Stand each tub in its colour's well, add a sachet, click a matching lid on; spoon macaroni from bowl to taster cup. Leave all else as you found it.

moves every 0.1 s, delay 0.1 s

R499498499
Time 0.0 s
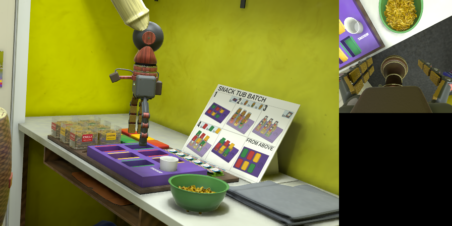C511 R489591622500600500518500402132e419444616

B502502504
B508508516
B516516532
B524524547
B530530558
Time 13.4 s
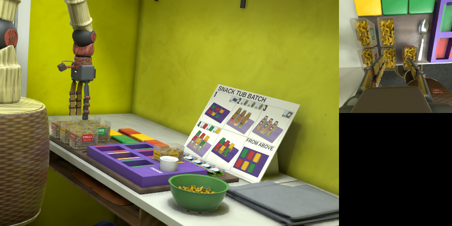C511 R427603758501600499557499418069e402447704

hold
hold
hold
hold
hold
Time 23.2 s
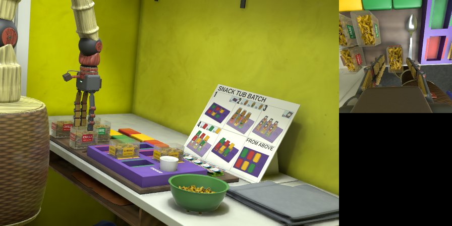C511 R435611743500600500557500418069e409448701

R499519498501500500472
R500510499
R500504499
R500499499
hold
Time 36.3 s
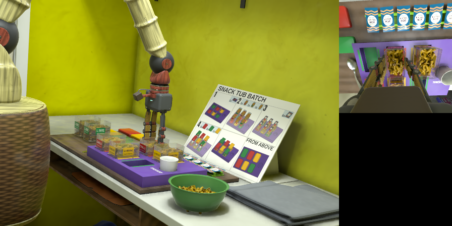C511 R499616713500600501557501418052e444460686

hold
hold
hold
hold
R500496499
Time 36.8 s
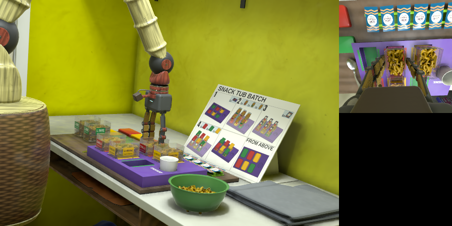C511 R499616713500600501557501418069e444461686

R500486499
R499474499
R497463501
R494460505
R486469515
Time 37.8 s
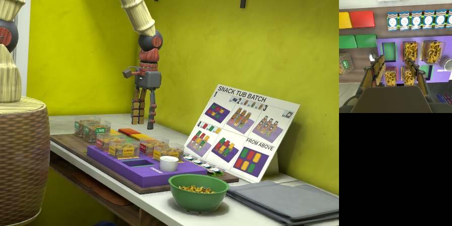C511 R486600727500600500557500418069e430450688

R463501539
R463502539
R463502539
R463502539
R463501539
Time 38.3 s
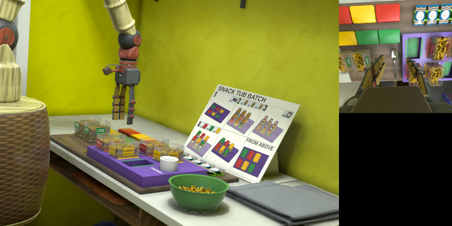C511 R468601747501600500557500418069e421450699

R463501539
R464501538
R466502536
R472501530
R480500521
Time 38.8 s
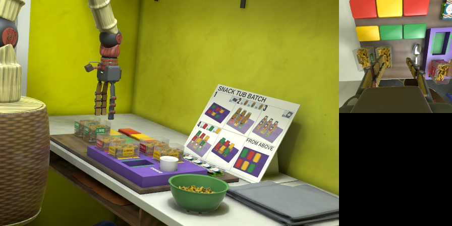C511 R449603768501600500557499418069e413453709

R490499510
hold
hold
hold
R498508500
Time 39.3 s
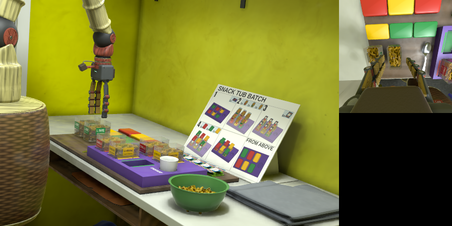C511 R444603773500600501557500418069e411454713

R497517501
R497525500499500500500
R499525500
R500523498
R500518498501500500472
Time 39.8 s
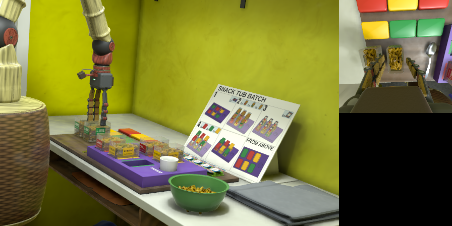C511 R443613774500600499557499418069e413460718

R500511498
hold
hold
hold
R499499498
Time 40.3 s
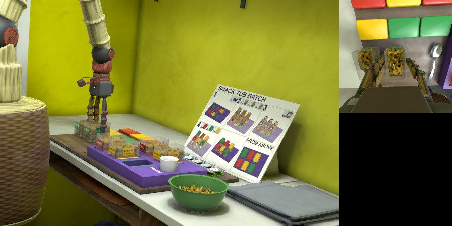C511 R443618774500600500557500418067e414463720

hold
hold
hold
R500486499
R500472498
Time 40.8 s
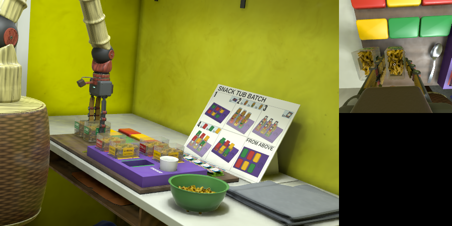C511 R443618774500600500557500418052e414463720

R505458495
R511455487
R524461476
R534472465
R540479459
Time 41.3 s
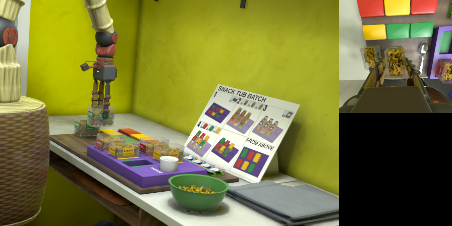C511 R448601769500600501557500418052e412452709

R541480459
R541480458
R540481458
R540486459
R540493460
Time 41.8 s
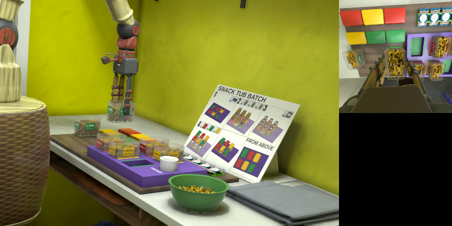C511 R468592749499600501557501418052e419446695

R535510464
R529525470
R520530478
R514524486
R506513493
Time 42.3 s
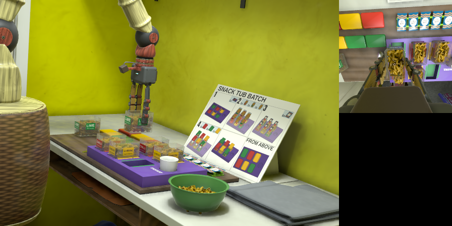C511 R484598732499600500557501418052e429450691

R501504496
hold
R500498499
hold
hold
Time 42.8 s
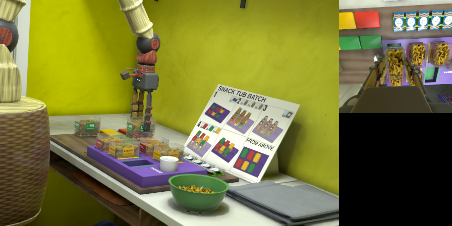C511 R486602731500600500557500418052e431452691

hold
R500498499
hold
hold
R499505500
R499512501
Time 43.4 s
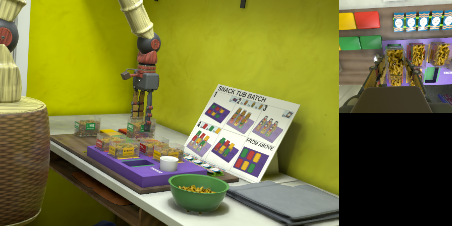C511 R486602731500600500557500418052e431452691

R499516501
R499514501
R499513500
R499513499
R499514498
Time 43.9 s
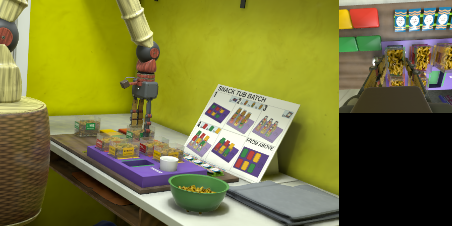C511 R486610732500600500557500418052e434457694

R500513499
R500508499
R500502499
hold
hold
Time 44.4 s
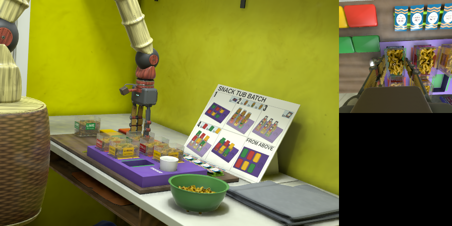C511 R486615732500600500557500418052e437460696

hold
hold
R498498498
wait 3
R500499499500500500517
Re505499504
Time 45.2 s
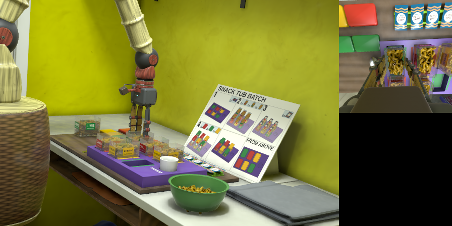C511 R486615732500600500557500418052e437460696

hold
hold
hold
hold
R500496498
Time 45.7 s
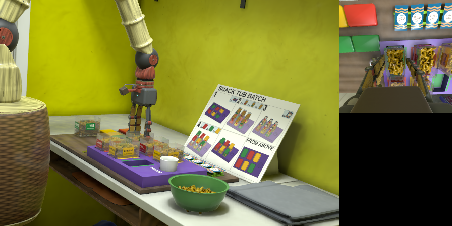C511 R486615732500600500557500418069e437460696

R500485498
R499473499
R496462503
R491461508
R481472519
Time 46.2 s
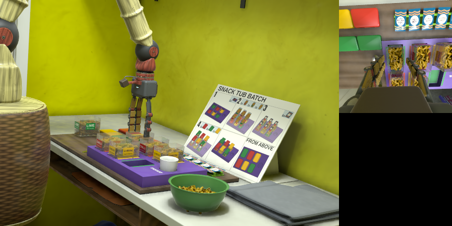C511 R485607732500600500557500418069e433454693

R471487530
R463498539
R460501543
R458502543
R458502542
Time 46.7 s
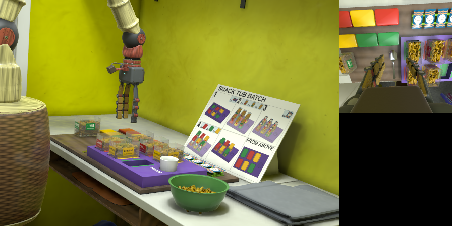C511 R471600748500600499557499418069e423450699

R459502542
R459502542
R459502543
R458502543
R459502543
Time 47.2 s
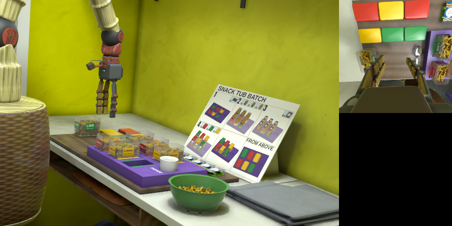C511 R450601771501600499557499418069e413453711

R461502540
R469501533
R478500523
R489499511
R496499503
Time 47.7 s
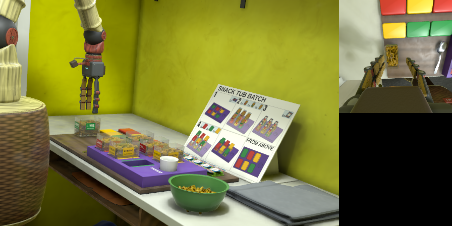C511 R432603789501600499557499418069e405458721

hold
hold
R500508499501500500500
R500518500
R500526500501501500500
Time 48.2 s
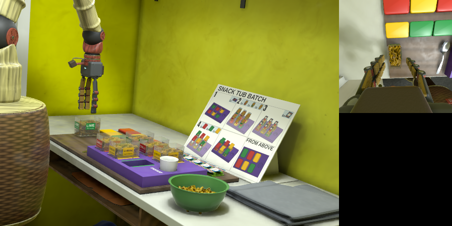C511 R432604791500600500557500418069e405458722

R500525500
R500523499
R500519499501500500472
R499511498
R499504498
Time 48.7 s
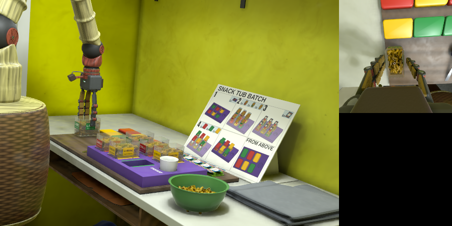C511 R432617791500600501556501417069e407466728

hold
hold
hold
hold
hold
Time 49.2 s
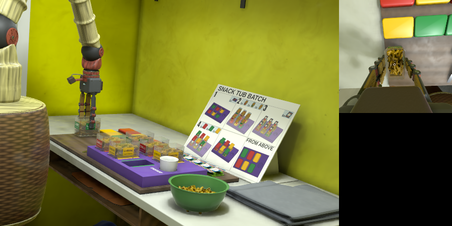C511 R432619791500600501556501417053e407467728

hold
R500486499
R501473498
R503460493
R506458484
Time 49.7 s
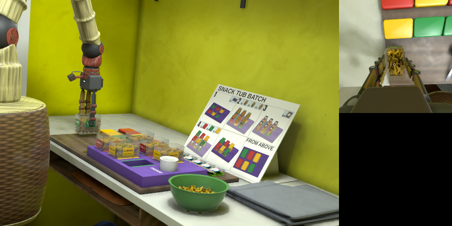C511 R432614791500600502556501417052e406464726

R513465471
R520476458
R524485450
R526486448
R525487446
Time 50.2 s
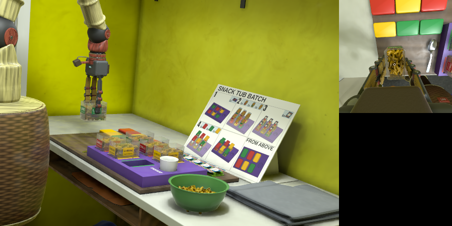C511 R439599775500600502556502417052e408451711

R525486446
R525486446
R526486447
R526488446
R526489446
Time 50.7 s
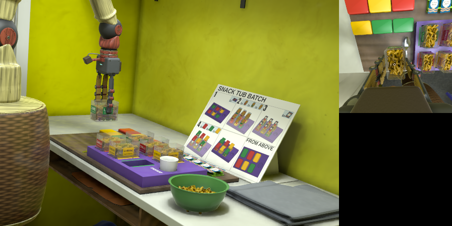C511 R452593749500600503556502417052e411443694

R525491446
R526494446499499499500
R526497445
R527498445
R527499445
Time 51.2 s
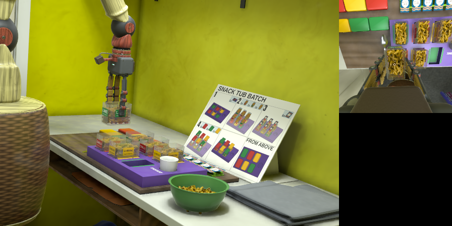C511 R465590722500600503557502418052e413439680

R527499445
R526499445
R526499445
R526500446
R525503449
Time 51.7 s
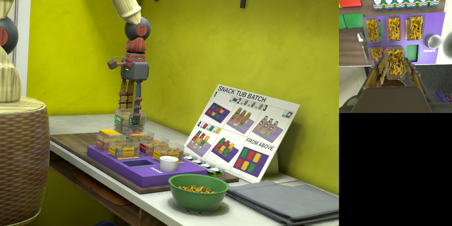C511 R479590695500600503557503418052e418438668

R519513461
R513524474
R506529487
R502526495
R499515500
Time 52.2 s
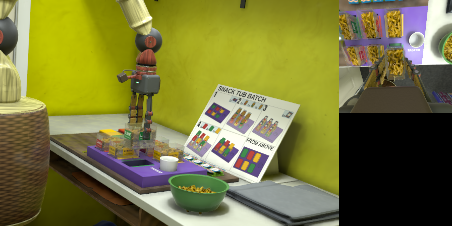C511 R488598677499600502557502418052e429444663

hold
hold
hold
hold
hold
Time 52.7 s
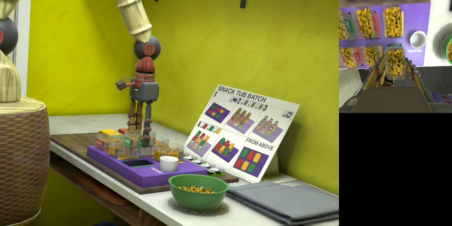C511 R487603677500600502557501418052e431446664

R500499501
hold
hold
R500498500
hold
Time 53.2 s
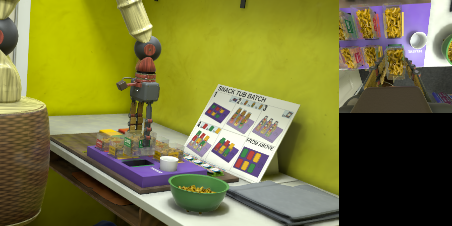C511 R488603678500600502557501418052e431446664

hold
R498505500
R498511501
R498515502499500500500
R499514501
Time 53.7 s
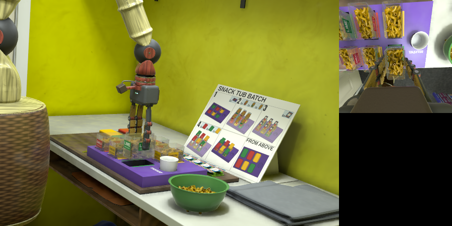C511 R488606678500600502557501418052e433447665

R498513500
R498512500
R499513500
R499514500
R500509499
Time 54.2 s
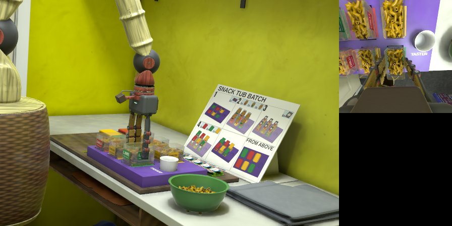C511 R488614678500600501557501418052e438452666

hold
hold
hold
hold
hold
R498498500
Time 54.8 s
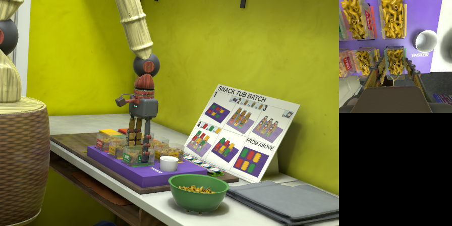C511 R488615678500600501557501418052e440454667

R497498500
hold
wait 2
R499499499500500500517
hold
hold
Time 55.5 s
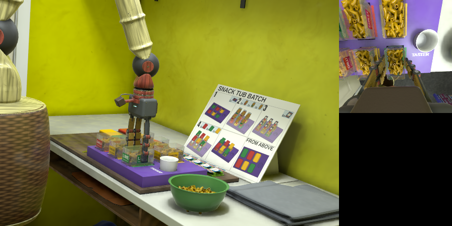C511 R487615678500600501557501418052e439453667

hold
hold
hold
hold
hold
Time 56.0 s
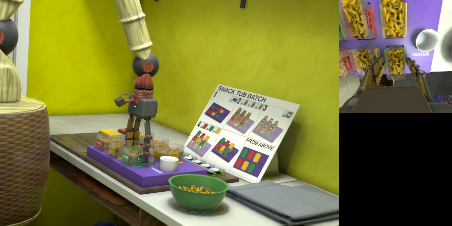C511 R487616678500600501557501418069e440453667

R500491500
R500479500
R502467501500498500500
R506461502500494500500
R515466503500489500508
R522479505500484500500
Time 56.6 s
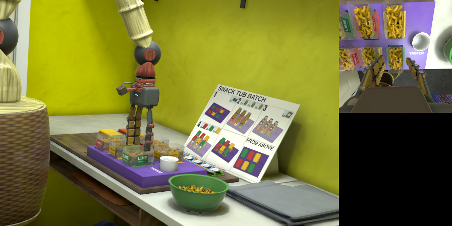C511 R488605679500600501560501420069e433447665

R527493507500481500500
R529499507500480500500
R528500507500480500500
R527500506500480500500
R526499507500480499500
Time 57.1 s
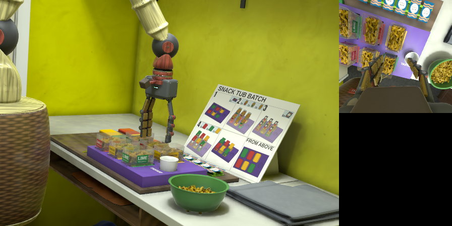C511 R502600682500600501582501443077e438449666

R527499507500480499500
R527500507500479499500
R528500507500479499500
R527500507500480499500
R527500507500480499500
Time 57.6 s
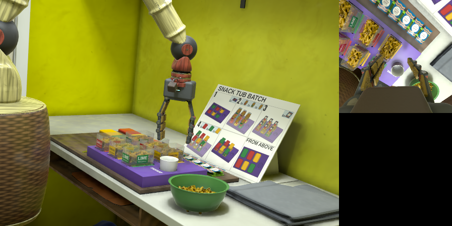C511 R516601685499600501597501476077e446455668

R526500507500480499500
R527499507500480499500
R527499507500480499500
R527500507500480499500
R527502507500480499500
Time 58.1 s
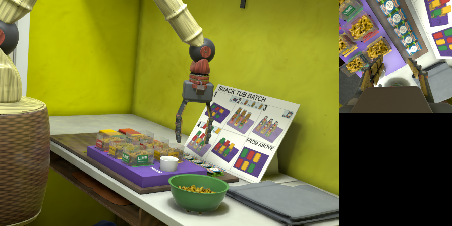C511 R530601689499600500599501512077e454461671

R526506507500480499500
R527513508500481499500
R526524507500481499500
R522531506500483499500
R517529505501487499500
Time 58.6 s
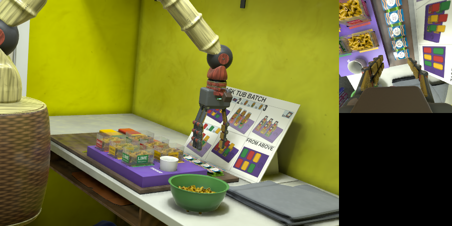C511 R545607693499600500589501545077e464473673

R510519504501492499500
R503507501
R500499500
R498497500500500499500
hold
